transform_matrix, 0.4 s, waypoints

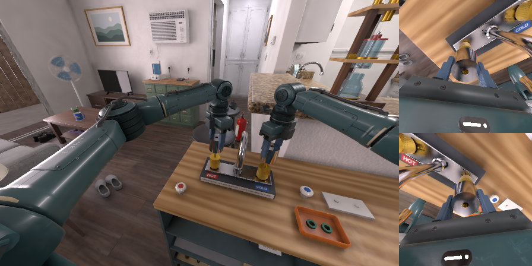R 580 -89 176, 0 1 -100, 71 -70 -1, 53. L 578 110 175, 0 0 -100, -70 -71 0, 53. Base. Camera 115 28 495, 81 27 -51, 32 -95 0
right matrix: 0.701 0.714 -0.002 0.580 0.714 -0.701 0.008 -0.089 0.004 -0.007 -1.000 0.176; gripper: 0.053
left matrix: 0.712 -0.702 -0.005 0.578 -0.702 -0.712 -0.002 0.110 -0.002 0.005 -1.000 0.175; gripper: 0.053
base: 0.000 0.000 0.000

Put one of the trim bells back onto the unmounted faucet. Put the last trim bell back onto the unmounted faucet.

right matrix: 0.700 0.714 0.005 0.581 0.714 -0.700 0.011 -0.089 0.012 -0.004 -1.000 0.131; gripper: 0.043
left matrix: 0.713 -0.702 -0.005 0.578 -0.702 -0.713 -0.002 0.113 -0.002 0.005 -1.000 0.130; gripper: 0.043
